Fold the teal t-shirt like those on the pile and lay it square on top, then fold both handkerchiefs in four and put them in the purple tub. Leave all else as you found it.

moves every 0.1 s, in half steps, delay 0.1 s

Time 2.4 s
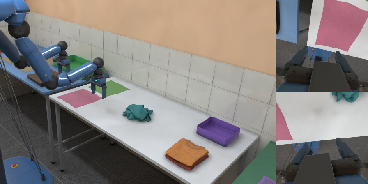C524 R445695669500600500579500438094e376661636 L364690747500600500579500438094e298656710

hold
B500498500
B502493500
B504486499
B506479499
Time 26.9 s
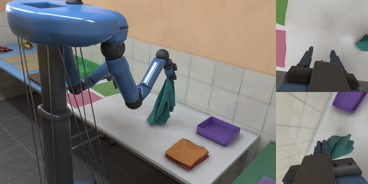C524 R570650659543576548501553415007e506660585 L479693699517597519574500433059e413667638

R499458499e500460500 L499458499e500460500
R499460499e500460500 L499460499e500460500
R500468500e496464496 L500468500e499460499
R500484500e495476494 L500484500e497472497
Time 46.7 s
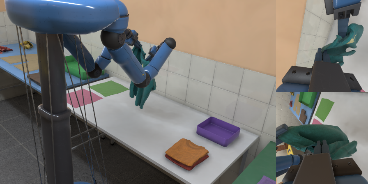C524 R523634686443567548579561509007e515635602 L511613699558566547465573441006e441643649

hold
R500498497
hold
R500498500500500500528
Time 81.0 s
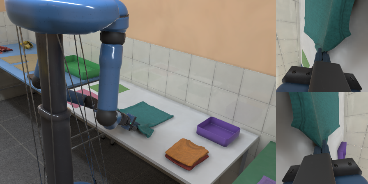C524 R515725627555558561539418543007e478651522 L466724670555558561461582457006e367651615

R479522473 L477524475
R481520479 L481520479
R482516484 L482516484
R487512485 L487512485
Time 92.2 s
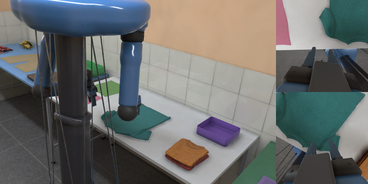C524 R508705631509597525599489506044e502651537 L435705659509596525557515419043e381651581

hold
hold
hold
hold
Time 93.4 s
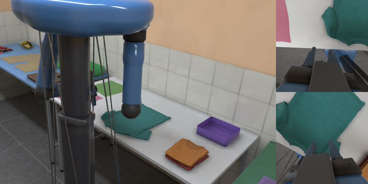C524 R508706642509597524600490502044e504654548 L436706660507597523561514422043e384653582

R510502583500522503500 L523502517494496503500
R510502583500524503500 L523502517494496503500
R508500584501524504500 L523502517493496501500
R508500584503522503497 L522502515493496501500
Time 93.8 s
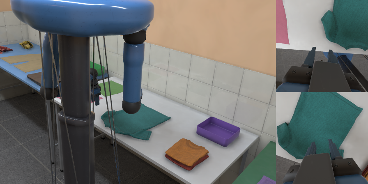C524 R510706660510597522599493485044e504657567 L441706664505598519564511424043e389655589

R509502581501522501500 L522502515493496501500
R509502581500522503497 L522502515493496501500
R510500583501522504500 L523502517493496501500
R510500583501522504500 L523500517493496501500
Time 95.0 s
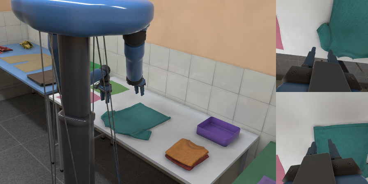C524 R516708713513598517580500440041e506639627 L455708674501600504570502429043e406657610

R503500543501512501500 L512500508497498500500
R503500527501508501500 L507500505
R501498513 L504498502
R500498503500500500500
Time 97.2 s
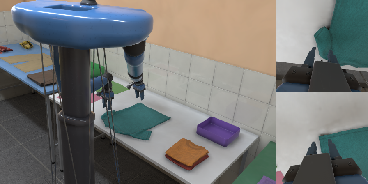C524 R517724726514598515572501430041e506637642 L458724677500600501572500430043e408669614

R500538500e500540500 L499538499e501540501
R500532500e500546494 L500532500e501540501
R500516500e499538493 L500518500e503530503
hold
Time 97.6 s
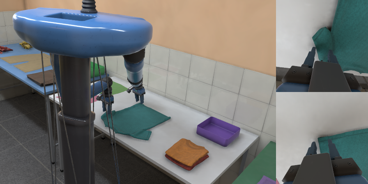C524 R517731726514598516572501430041e506647641 L458731677500600500572500430043e408678614

hold
hold
hold
R500502500500500500497
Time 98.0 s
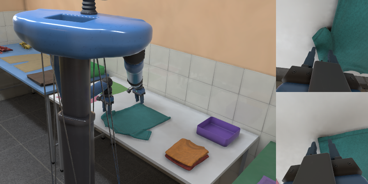C524 R517731726514598516572501430041e506649641 L458731677500600501572500430043e408679614

R500506500 L497504503499500501500
R501510501500500500495 L496508504499500501497
R501510501 L494510505
R501510501 L494512505
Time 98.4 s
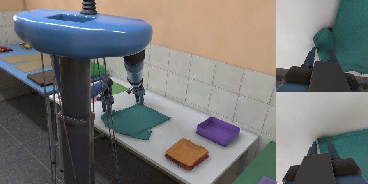C524 R517733726514598516572501430036e506648642 L458732677500600500572500430043e409679614

R501512501 L493512504499500499497
R501510501 L493510504
R501504501 L496506504
R500502500500500500497
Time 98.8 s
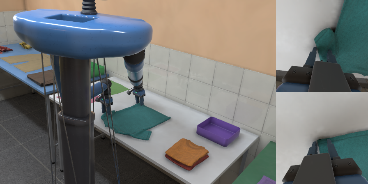C524 R517735727514598516572501430036e506644645 L456735678500600499572499430037e408679615

R501500499
R500498500500500500497
hold
R500500500
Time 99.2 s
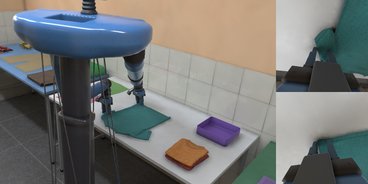C524 R518735727514598516572501430033e507644645 L456735679500600499572499430037e408679615

hold
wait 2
R500500500
R500502500 L500502500
R500502500
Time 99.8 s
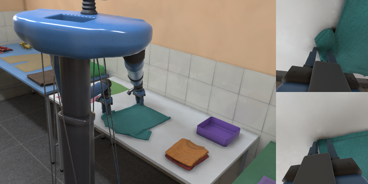C524 R518735727514598516572501430033e507643646 L456735679500600499572499430037e408679615

R500502500 L500502500
hold
R500502500
L499502499
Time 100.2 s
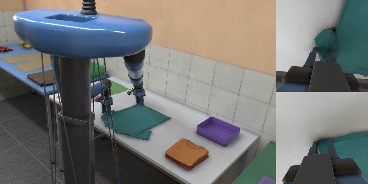C524 R518735727514598516572501430033e507642646 L456735679500600499572499430037e408679615

R500500500500500500496 L499504499500500500494
R500502500
hold
L500502500
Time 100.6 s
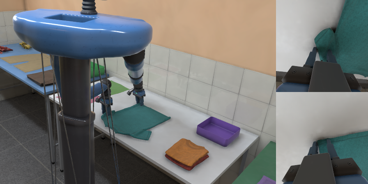C524 R518736727514598516572501430033e507640648 L456736679500600499572499430037e408679615

R501504499
R501504499500500500497 L500502500
R500504500500500500490
L500504500
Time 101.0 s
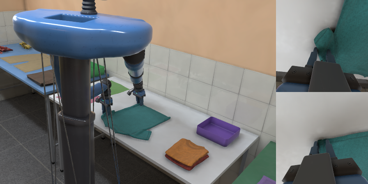C524 R518736727514598515572501430026e507639649 L456736678500600499572499430031e408679615

R500504500500500500509
L500502500
hold
hold
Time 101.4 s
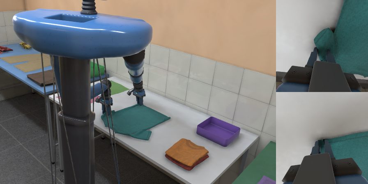C524 R518736727514598516572501430019e507637649 L456736678500600499572499430031e408679615

L500504500
hold
R500504497500500500494 L500502500501500501494
L501504499
R504504496500500500489 L504504496500500500490
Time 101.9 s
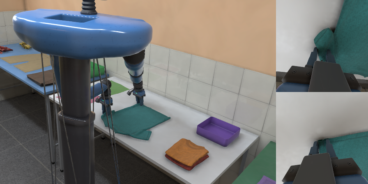C524 R518736727514598516572501430028e507638649 L456736678500600499572499430031e408679615

R506504495 L504504496
R503504494500500500490 L504504496499500501490
R503504494 L504504496
R504504496499500501496 L504504496500500500497
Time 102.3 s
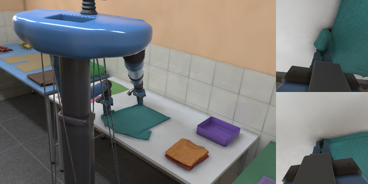C524 R518736726514598516572501430012e507643646 L457736678500600499572499430011e409679615

R504504496 L503504494
R504504496500500500495 L503504494500500500495
R506504495 L506504495
R507504493 L506504495
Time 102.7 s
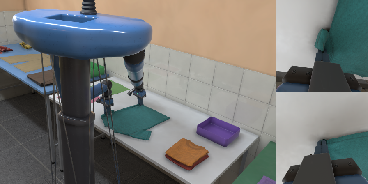C524 R519736726514598515572501430003e507645644 L458736677501600500572499430004e408679614

R506504495 L504502496
R506504495 L503502494
hold
R503506497 L501504499
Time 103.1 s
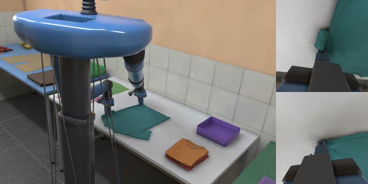C524 R520736725514598515572501430003e508647642 L459736676500600500572499430004e408679614

L501504499
R500504497
hold
hold
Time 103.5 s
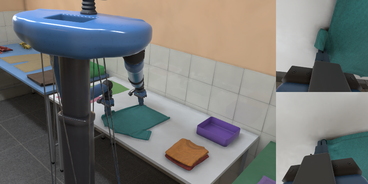C524 R520736725514598515572501430003e508647642 L459736676501600500572499430004e408679614

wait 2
R501504499 L501502499
R501502499501500501500 L501498499
R501498499 L501492499503500500500
R503494497504500502500 L503484497506500497500
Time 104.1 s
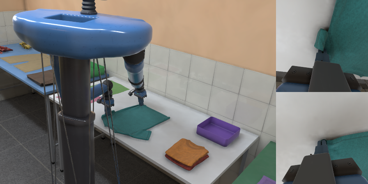C524 R520736725514598516572501430003e508648641 L459736676500600499572499430004e408679614

R503488494507500502500 L504476496506500495500
R503482494508500500500 L506470492506500495500
R503480494510500502500 L509466489509500495500
R506480492510500505500 L511468488509500495500
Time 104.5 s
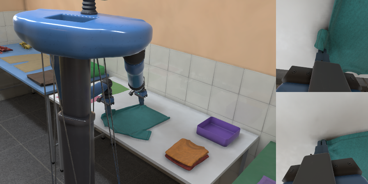C524 R521734724513597520572505430003e508655635 L460731675503600504572500430004e407680611

R509482492508500503500 L514470485507500493500
R510484491508502503500 L518474484506500495500
R510486491507502505500 L521476481507500496500
R512488489507500505500 L522478477506500497500
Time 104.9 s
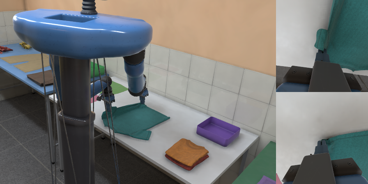C524 R523729722510596527571512431003e509661628 L463724672508599510572501430004e404680608

R513488488508500506500 L524482476506500497500
R514492485507500507500 L524486476504500499500
R512492486507500507500 L524486476504500499500
R513492488507500507500 L525488477504500499500
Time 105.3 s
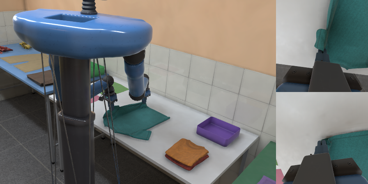C524 R525727719506595532570519431003e511665622 L468720666509599514572503431004e404680607

R512496486505500506500 L525492474504502499500
R513498488505500506500 L525496474504502499500
R515500487505500506500 L525500474503500500500
R515500487505500506500 L525504474503500503500
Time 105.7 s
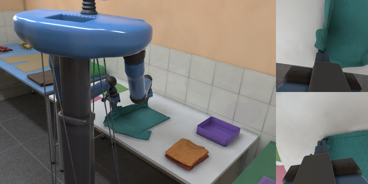C524 R528726716501593536569525432003e512668617 L474718661510598518571505430004e404680607

R514502485504500504500 L525506474503500503500
R512502486504500504500 L525508474
R513504488504500504500 L527510476501500501500
R515506487505500506500 L525512477503500503500
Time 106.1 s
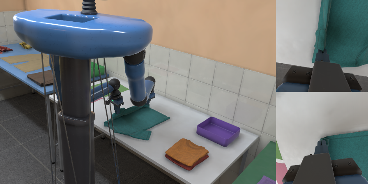C524 R531726714497592539568530433003e514670613 L480720655509598519571507430004e406680607

R512508486505500506500 L522514477503500503500
R511510488505500506500 L521520478503500503500
R510512491505500506500 L518524481503500503500
R509514492505500506500 L515528484503500503500
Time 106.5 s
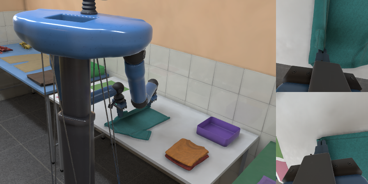C524 R534728711494590542567536434003e515672609 L485723650506598521571511431004e408680608

R507516493505500506500 L513530488503500503500
R503516494505500506500 L509528492503502503500
R503512497504500504500 L505522493503500503500
R501510499503500503500 L502518496
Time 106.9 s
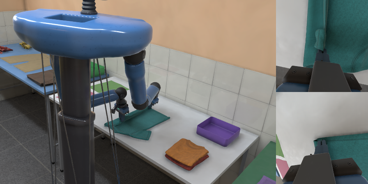C524 R536731709490588546565540436003e516672607 L488729648504597523571513431004e410680608

R500506500503500503500 L501512499
R499504499 L500506500
hold
L499500499501500501500
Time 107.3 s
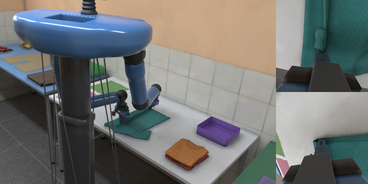C524 R536733709488587547564543437003e516673606 L488732647503597524571515431004e411680608

hold
L500500500
hold
L496498504
